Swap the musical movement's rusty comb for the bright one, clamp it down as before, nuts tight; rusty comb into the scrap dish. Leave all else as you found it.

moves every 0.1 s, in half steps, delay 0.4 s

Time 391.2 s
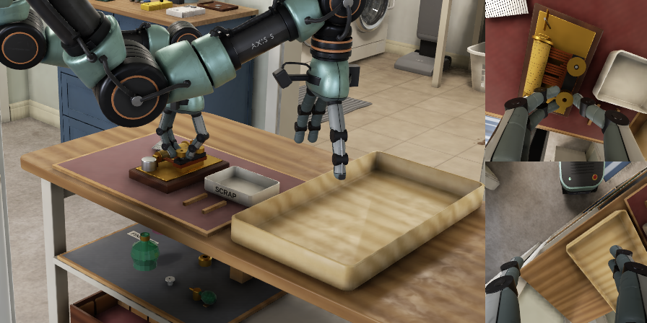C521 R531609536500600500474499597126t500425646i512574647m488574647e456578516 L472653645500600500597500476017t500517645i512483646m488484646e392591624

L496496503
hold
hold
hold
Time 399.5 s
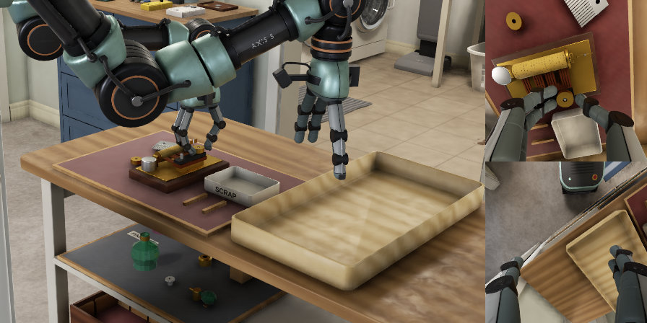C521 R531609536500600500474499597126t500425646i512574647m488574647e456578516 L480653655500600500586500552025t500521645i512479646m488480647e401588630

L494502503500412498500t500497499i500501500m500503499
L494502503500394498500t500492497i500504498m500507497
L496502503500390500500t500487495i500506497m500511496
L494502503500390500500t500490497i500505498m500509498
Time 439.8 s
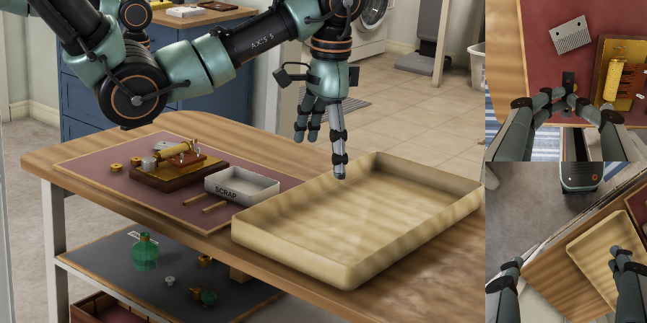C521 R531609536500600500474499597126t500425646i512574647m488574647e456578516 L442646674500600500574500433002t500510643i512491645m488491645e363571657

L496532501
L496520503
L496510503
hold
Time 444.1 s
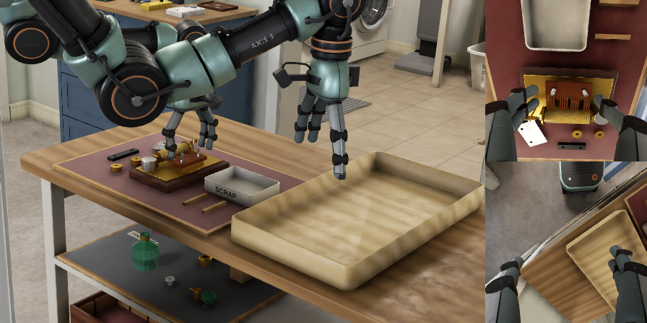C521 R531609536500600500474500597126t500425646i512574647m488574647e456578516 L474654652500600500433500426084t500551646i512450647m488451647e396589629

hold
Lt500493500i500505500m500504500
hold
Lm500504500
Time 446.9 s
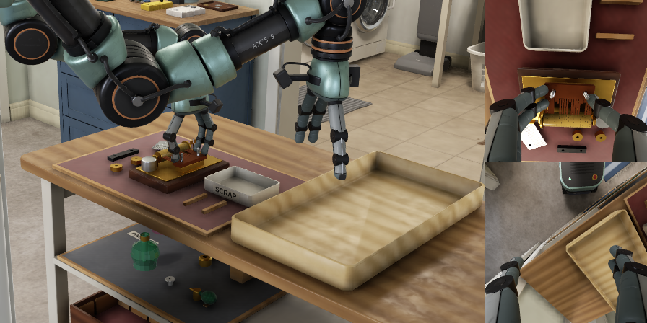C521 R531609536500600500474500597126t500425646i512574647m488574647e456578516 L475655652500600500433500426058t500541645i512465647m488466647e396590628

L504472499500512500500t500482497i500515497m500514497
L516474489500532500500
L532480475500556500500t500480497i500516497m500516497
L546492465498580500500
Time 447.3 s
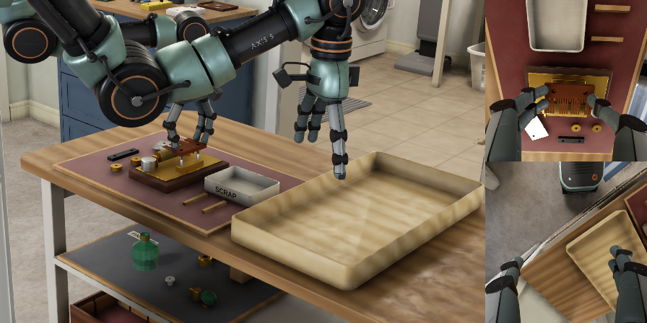C521 R531609536500600500474499597126t500425646i512574647m488574647e456578516 L474648652500600500433500426058t500541645i512465647m488466647e395589630

L554500461500594500500t500478496i500518496m500517496
L557502458500598500500
L555500457500598500500t500476495i500519496m500518496
L555500457500600500500
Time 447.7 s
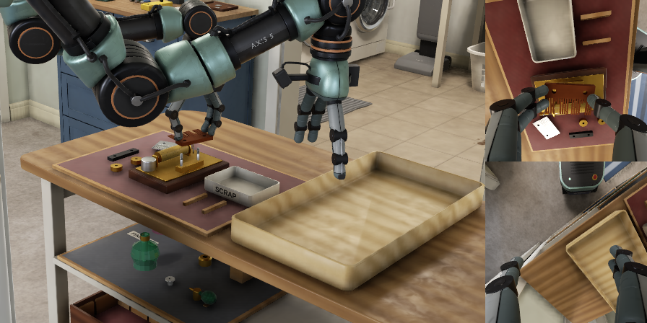C521 R531609536500600500474500597126t500425646i512574647m488574647e456578516 L479643649500600500417500444058t500541645i512466647m488466647e399589628

L550516462500592500500t500475494i500520495m500520495
L541542470498578498500
L523554481498550498500t500473494i500522495m500521495
L509550492500524498500
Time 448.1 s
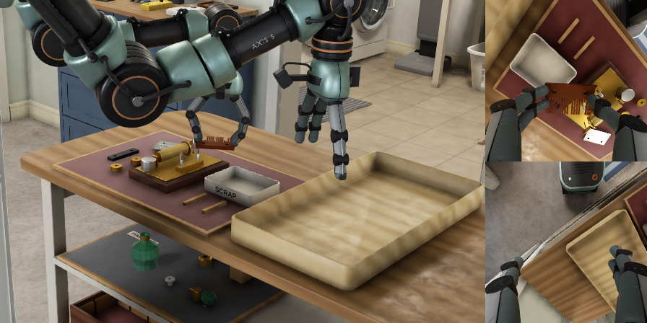C521 R531609536500600500474499597126t500425646i512574647m488574647e456578516 L492643639499600500401499513058t500541645i512466647m488466647e412588619

L498534498t500472493i500522494m500522494
L494516501
L494504501500500500500
hold
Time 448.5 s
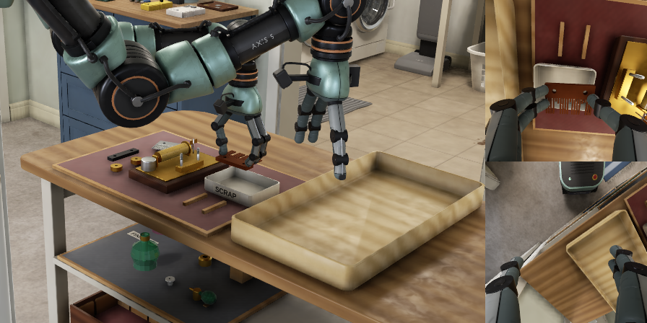C521 R531609536500600500474499597126t500425646i512574647m488574647e456578516 L501650632499600500423500564058t500541645i512466647m488466647e421584614

hold
hold
hold
L494514503
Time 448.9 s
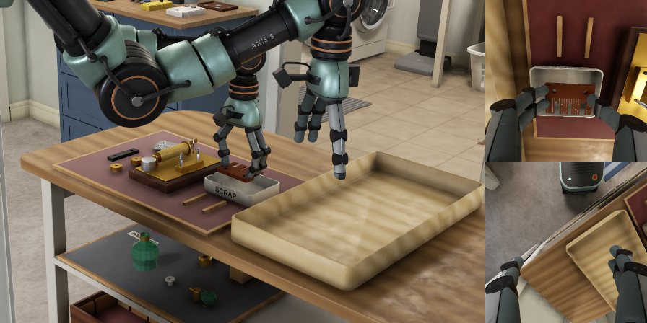C521 R531609536500600500474499597126t500425646i512574647m488574647e456578516 L501655632499600500425500567058t500541645i512466647m488466647e422584614

L494528503
L494536501
L494534501
L494526501
L494514501
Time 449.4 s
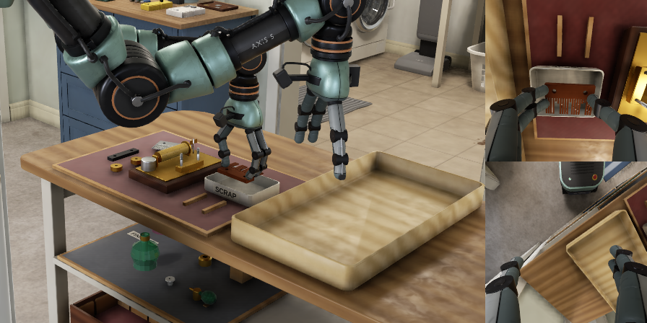C521 R531609536500600500474499597126t500425646i512574647m488574647e456578516 L502657632499600500425499567058t500541645i512466647m488466647e423583614

hold
hold
L494502501
hold
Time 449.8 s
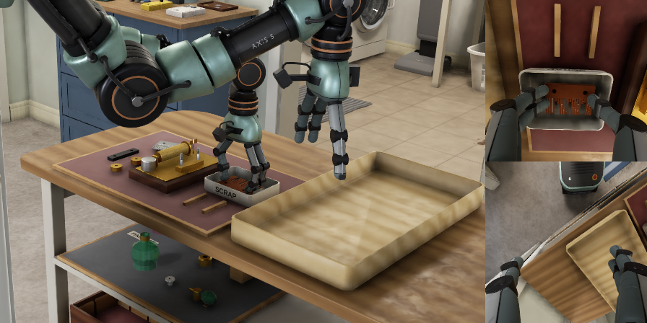C521 R531609536500600500474499597126t500425646i512574647m488574647e456578516 L502664632499600500425499567058t500541645i512466647m488466647e424582615

Lm500521494
Lt500479496i500515497m500514497
Lt500493499i500501499m500500499
Lt500503500i500492500m500491500
Lt500505500i500490500m500489500
Lt500506500i500489500m500488500
Li500493500m500494500
Li500498500m500499500
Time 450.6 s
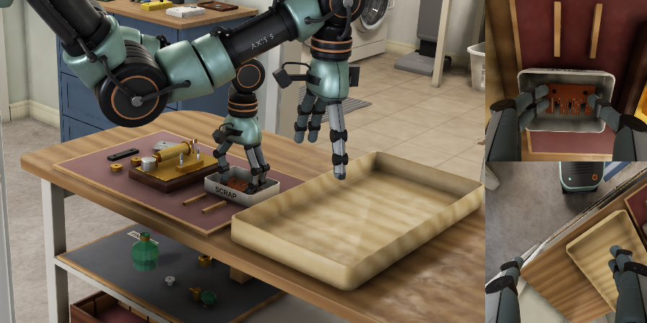C521 R531609536500600500474499597126t500425646i512574647m488574647e456578516 L502664632500600500425500567058t500541645i512465647m488466647e424583615

Li500501500
L494500501
hold
hold
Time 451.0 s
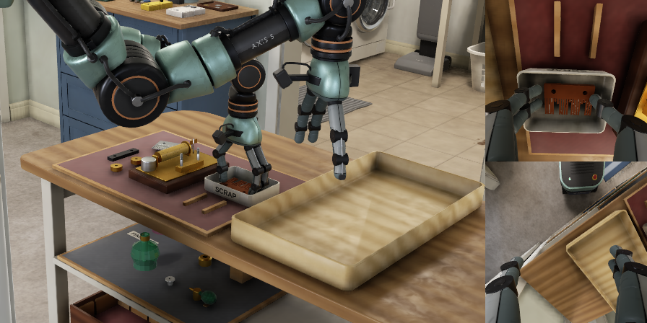C521 R531609536500600500474499597126t500425646i512574647m488574647e456578516 L502664632499600500425499567074t500546645i512455647m488455647e424582615

Lt500500501
hold
hold
L496500499t500499500
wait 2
L494500501
hold
L494490501t500506500i500494500m500494500
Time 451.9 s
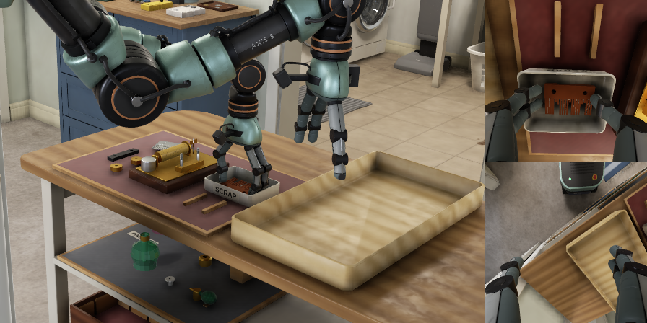C521 R531609536500600500474499597126t500425646i512574647m488574647e456578516 L502664632499600500425499567073t500546646i512456647m488456647e424582614

L496472501t500507500
L496454503t500506500i500495500m500495500
L495440505t500502500
L484440522500496500500
L470442545500492500500
L458454567500488500500
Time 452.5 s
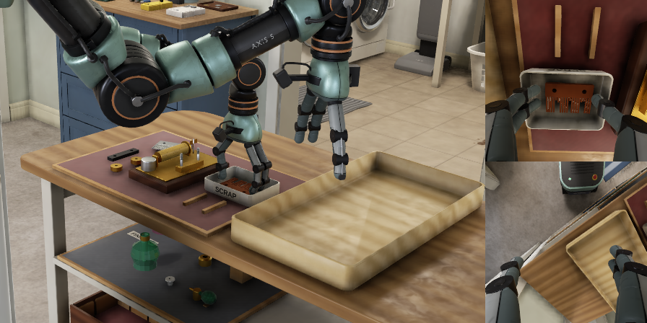C521 R531609536500600500474499597126t500425646i512574647m488574647e456578516 L502662632499600500425499567080t500549646i512452647m488452647e424583614

L449480581500486500500
L446496588500484500500
L444502588498484500500
L442502591498482500500
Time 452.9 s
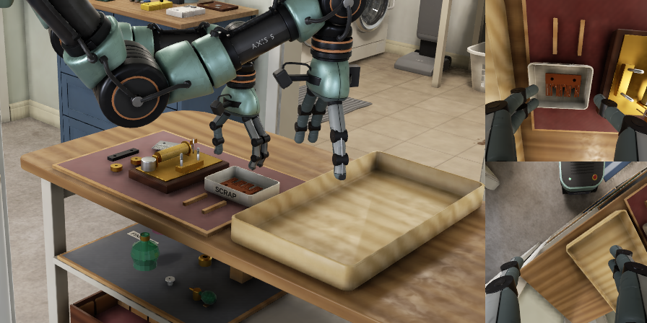C521 R531609536500600501474499597126t500425646i512574647m488574647e456578516 L498647638500600501423500564084t500551646i512450647m488450647e417586619

L444502588500482500500
L444500586500484500500
L444502588500484500500
L444502590500484500500
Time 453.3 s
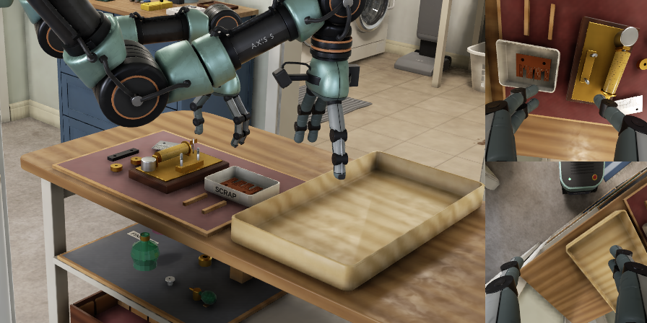C521 R531609536500600500474499597126t500425646i512574647m488574647e456578516 L487645657500600500416500554084t500551646i512450647m488450647e407585634

L445502586500484500500
L447514582502486500500
L454536568500488500500
L468548545500492500500
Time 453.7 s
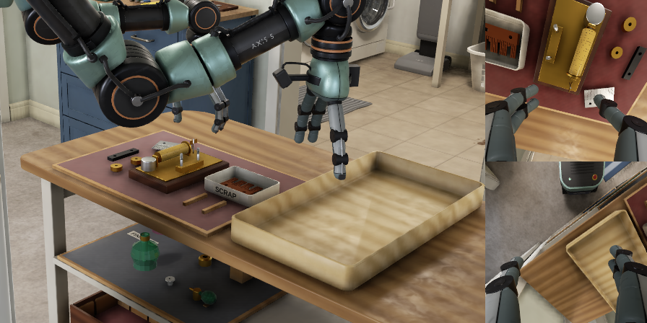C521 R531609536500600500474499597126t500425646i512574647m488574647e456578516 L475645676499600500410499543084t500551646i512450647m488450647e398581647

L484546522
L493536505
L498520500
L496508501
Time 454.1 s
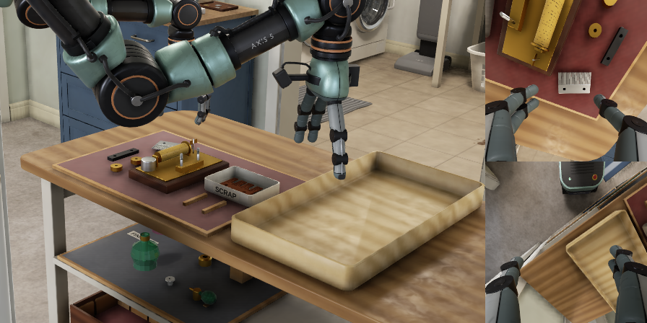C521 R531609536500600500474500597126t500425646i512574647m488574647e456578516 L465650692499600500406499534084t500551646i512450647m488450647e395577654

hold
L494502501500498498500
hold
hold
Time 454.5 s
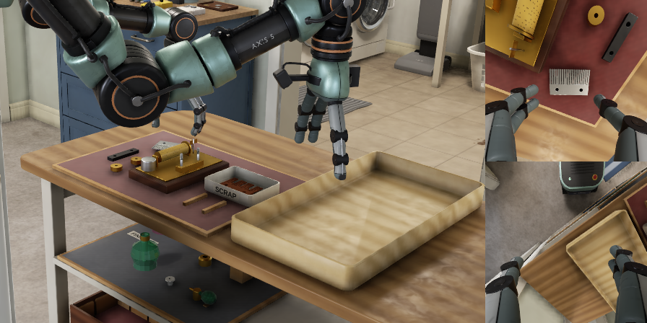C521 R531609536500600500474499597126t500425646i512574647m488574647e456578516 L465656693499600500406499533084t500551646i512450647m488450647e397577653

hold
L494510501
L492518500500498500500
L492520500500496500500
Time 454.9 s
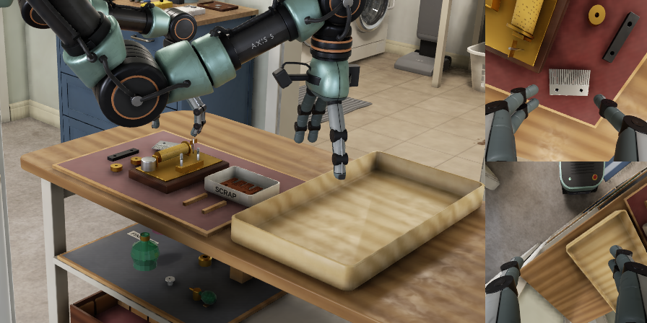C521 R531609536500600500474500597126t500425646i512574647m488574647e456578516 L465656693500600500406500533084t500551646i512450647m488450647e397577653

L494522499500496500500
L494526499500496500500
L496530499
L496526501
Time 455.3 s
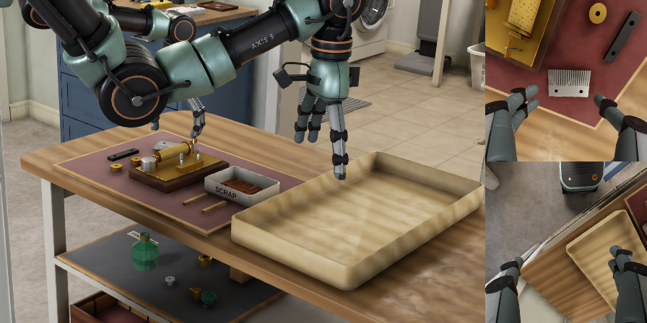C521 R531609536500600500474499597126t500425646i512574647m488574647e456578516 L464658693500600500405500532084t500551646i512450647m488450647e397577652

L496518501
L496510501
hold
hold
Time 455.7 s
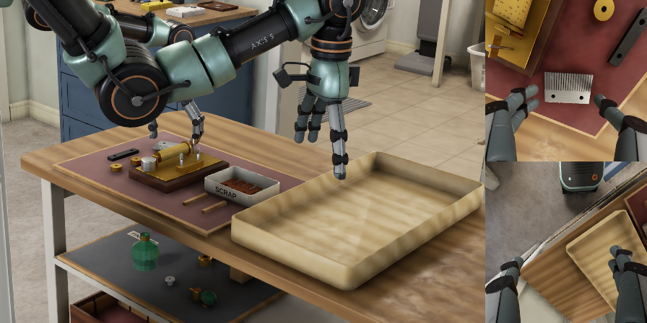C521 R531609536500600500474499597126t500425646i512574647m488574647e456578516 L464664693500600500405500530084t500551646i512450647m488450647e400578651

hold
Lt500494500i500505500m500504500
hold
Li500505500m500505500
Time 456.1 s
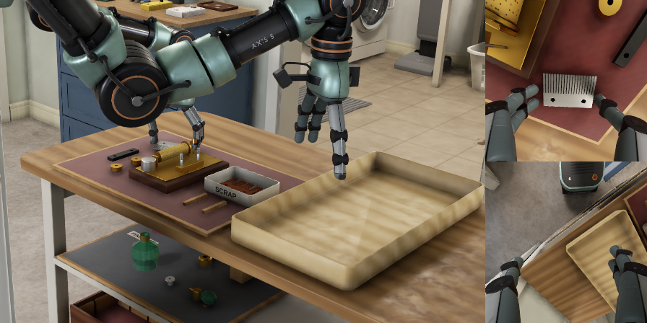C521 R531609536500600500474499597126t500425646i512574647m488574647e456578516 L464665693500600500405500530084t500551646i512450647m488450647e401578650

Lt500502500i500505500m500505500
Li500505500m500505500
Li500505500m500505500
Li500505500m500505500
Li500505500m500505500
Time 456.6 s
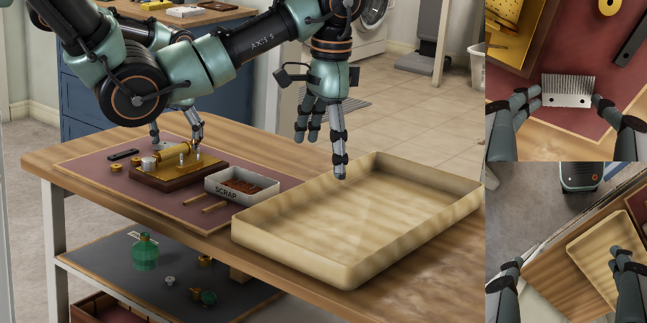C521 R531609536500600500474499597126t500425646i512574647m488574647e456578516 L464665693499600500405499530075t500548646i512456647m488456647e401578650

Li500505500m500505500
Lt500493500
Lt500492500
L494500501t500491499i500504499m500504499
hold
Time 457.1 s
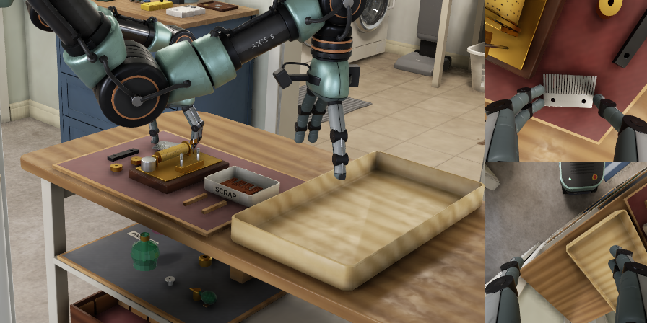C521 R531609536500600500474499597126t500425646i512574647m488574647e456578516 L464665693500600500405500530072t500550646i512462647m488461647e401578650

Lt500493499i500506499m500506499
Lt500493500i500507500m500507500
Lt500492500i500507500m500507500
hold
L494500501t500491499i500507499m500507499
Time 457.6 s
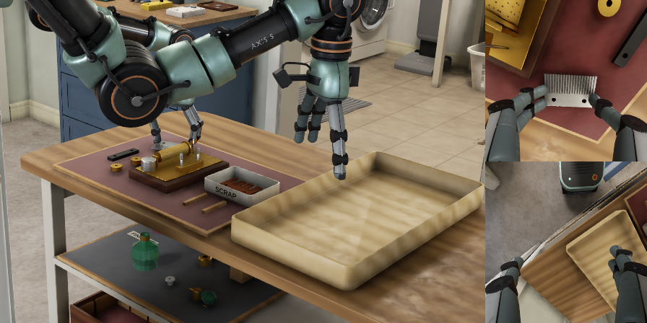C521 R531609536500600500474499597126t500425646i512574647m488574647e456578516 L464665693500600500405500530060t500542645i512465646m488464646e401578650

L496494501t500490499i500508499m500508499
L496484501t500489499
L496468501t500488498i500509498m500509498
L495452497500504500500
L499432494500510500500t500486498i500511498m500511498
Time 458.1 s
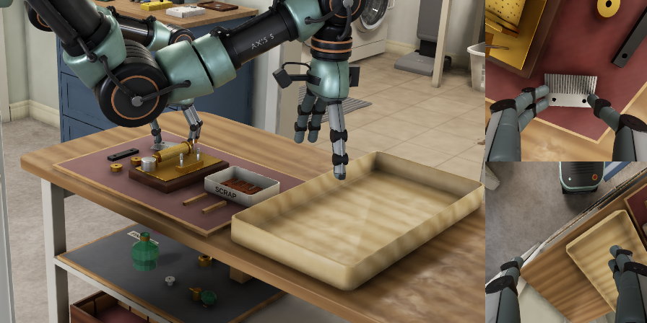C521 R531609536500600500474499597126t500425646i512574647m488574647e456578516 L464665693499600500405500530058t500541646i512466647m488466647e400578651

L502426477500532500500
L506430456500564500500t500484498i500512498m500512498
L510450437498586500500
L513476430498598500500t500482497i500514497m500514497
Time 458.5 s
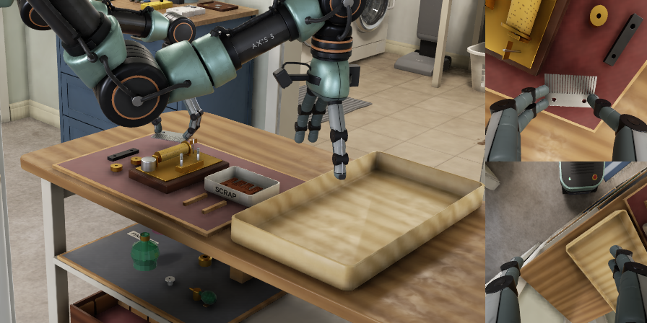C521 R531609536500600500474499597126t500425646i512574647m488574647e456578516 L464654692499600500406499533058t500541645i512466647m488466647e394578653

L514494426498604500500
L514500426500602500500t500480496i500515497m500515497
L512502426500602500500
L512502426498606500500t500479496i500517497m500516497
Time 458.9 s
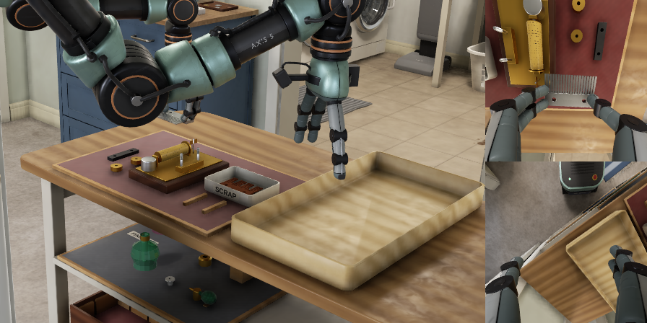C521 R531609536500600500474500597126t500425646i512574647m488574647e456578516 L466643681499600500434499575058t500541646i512466647m488465647e390579652

L512502428498602500500t500478495i500517496m500517496
L513502432498594498500t500477495i500518496m500518496
L510512447498576498500
L503528473500544500500t500475494i500519495m500519495
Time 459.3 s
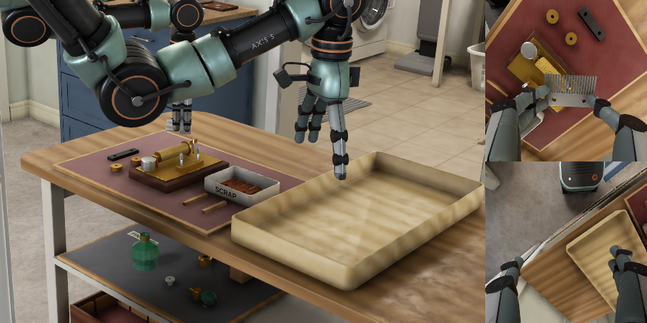C521 R531609536500600500474500597126t500425646i512574647m488574647e456578516 L471643662499600500517500599058t500541645i512466647m488465647e391586640

L498530490500518500500
L496518499t500473494i500521495m500521495
L494508503
Lt500472493i500522494
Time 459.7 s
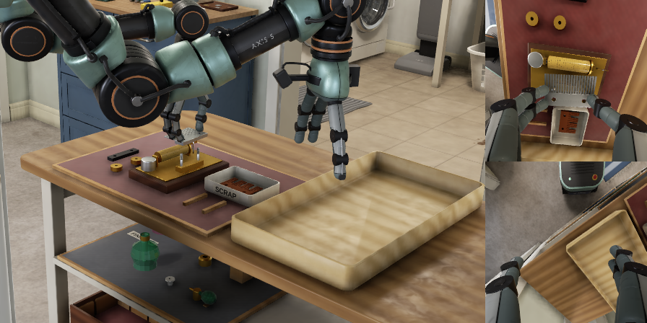C521 R531609536500600500474499597126t500425646i512574647m488574647e456578516 L473644651500600500563500577058t500541645i512466647m488465647e393589632

hold
hold
hold
hold
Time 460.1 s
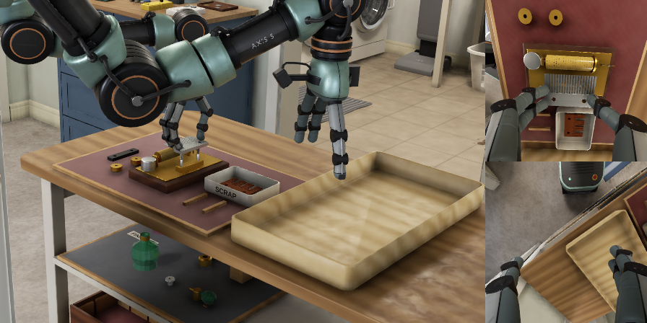C521 R531609536500600500474500597126t500425646i512574647m488574647e456578516 L473648650499600500567500574058t500541645i512466647m488465647e394590629

L495502505
hold
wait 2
L494500501
L492500502
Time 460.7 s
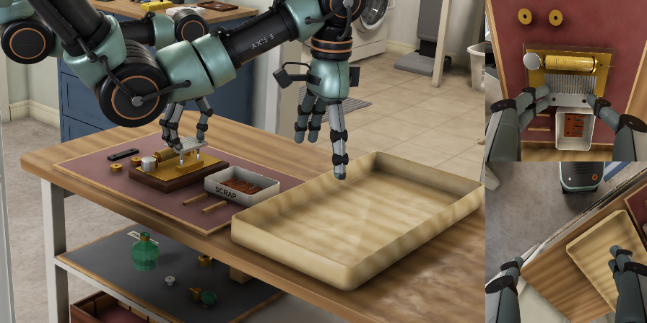C521 R531609536500600500474499597126t500425646i512574647m488574647e456578516 L473648651500600500567500575058t500541645i512466647m488465647e394590629

hold
L494502503
L496504503
L496506503
L496506503
L496506501
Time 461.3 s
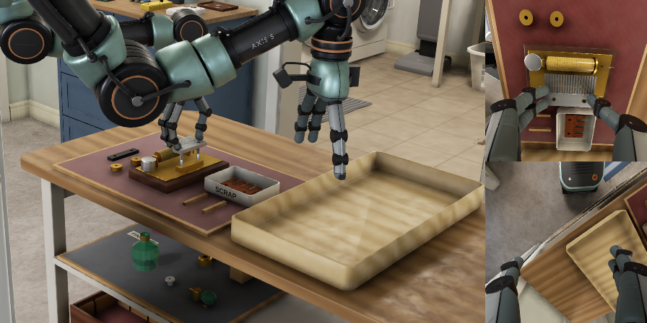C521 R531609536500600500474499597126t500425646i512574647m488574647e456578516 L473648650500600500567500575058t500541645i512466647m488465647e393590629

L496508501
L494508503
hold
hold
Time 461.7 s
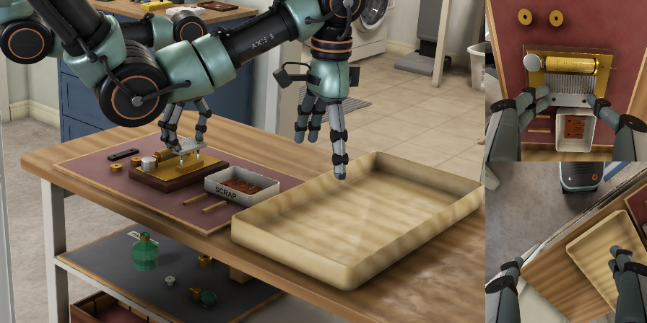C521 R531609536500600500474499597126t500425646i512574647m488574647e456578516 L473649651500600500567500575058t500541645i512466647m488465647e393590629

hold
L496510503
L496520503
L494524503
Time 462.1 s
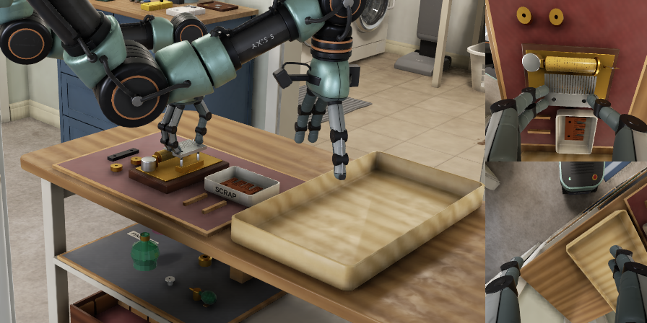C521 R531609536500600500474499597126t500425646i512574647m488574647e456578516 L473650650500600500567500575058t500541645i512466647m488465647e393590629

L494522503
L494520503
L494516503
hold
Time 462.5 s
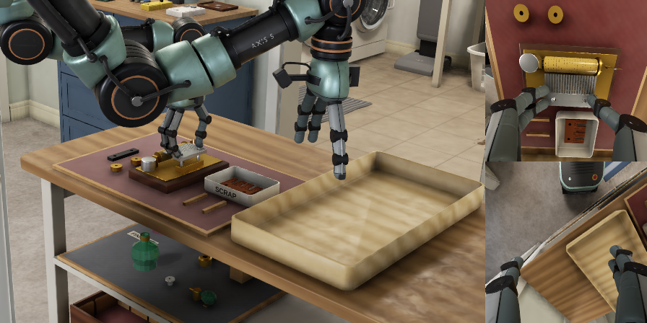C521 R531609536500600500474499597126t500425646i512574647m488574647e456578516 L473653650500600500567500575058t500541645i512466647m488465647e393590629

hold
L496504503i500521495
Lt500480496i500514497m500514497
Lt500494499i500500499m500500499
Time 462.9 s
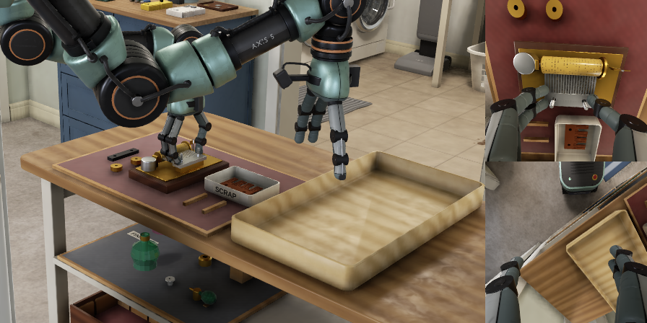C521 R531609536500600500474499597126t500425646i512574647m488574647e456578516 L473656650500600500567500575058t500541645i512466647m488465647e394590628

Lt500504500i500490500m500491500
Lt500506500i500489500m500489500
Lt500508500i500488500m500489500
Lt500506500i500494500m500494500
Lt500505500i500498500m500499500
Li500501500
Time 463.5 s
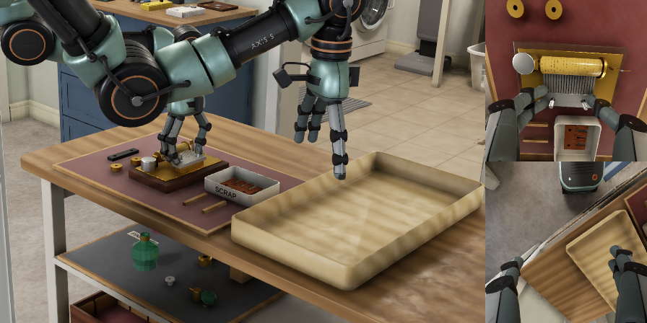C521 R531609536500600500474499597126t500425646i512574647m488574647e456578516 L473656651499600500567500575066t500542645i512460647m488459647e394590628

hold
Lt500500501
Lt500499500
Lt500498500
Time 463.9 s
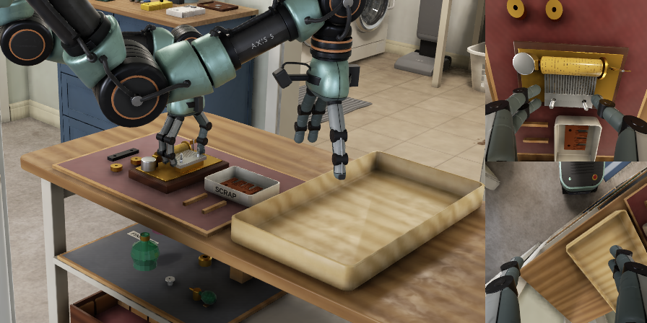C521 R531609536500600500474499597126t500425646i512574647m488574647e456578516 L473656650500600500567500575077t500549645i512454647m488454647e394590628

L494498503t500495500i500504500m500504500
L494480503t500488500i500512500m500512500
L494462503500496500500i500512500m500512500
L487452509500488500500t500489500i500512500m500512500
L475454519500472500500t500488500i500512500m500512500
L449474541500440500500t500488500i500512500m500512500
L424494558500412500500i500503500m500507500
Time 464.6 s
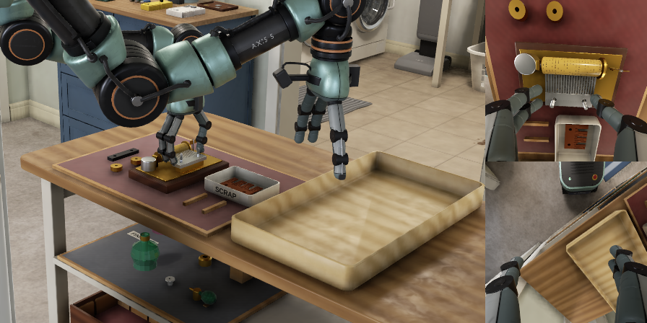C521 R531609536500600500474499597126t500425646i512574647m488574647e456578516 L473654650500600500567500575069t500544646i512458647m488458647e393590628

L411502568500398500500t500493498i500506499m500506499
L413502568500396498500t500497500i500504500m500503500
L413502568500394498500t500494499i500506499m500505499
L415506566500398500500t500485495i500512496m500512496
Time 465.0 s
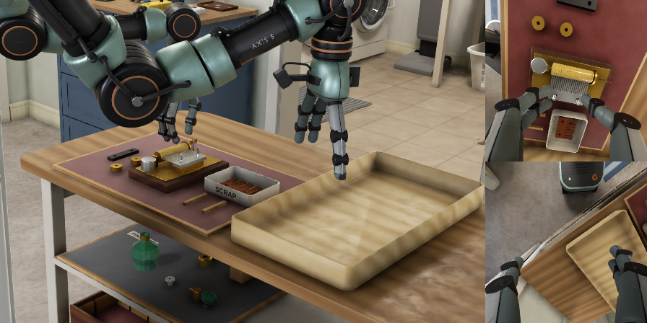C521 R531609536499600501474499597126t500425646i512574647m488574647e456578516 L467645654499600500547500588040t500529646i512473647m488473647e387588635

L422528558500408500500t500498500i500502500m500502500
L438548547500426500500t500503501i500498501m500498501
L462554526500456500500
L483548509500482500500
